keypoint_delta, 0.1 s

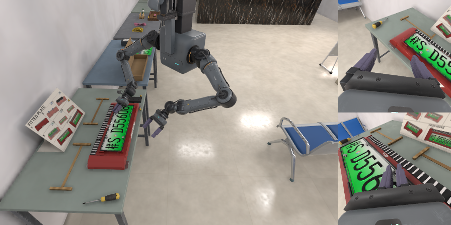R -424 999 1165, -53 41 -74, -82 -2 57, 15. L -122 904 859, -67 53 -52, -62 -1 79, 94. Base. Camera 1100, 1 66 76, 100 -1 0

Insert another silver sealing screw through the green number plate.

R501504500488499509512500493 B500500500
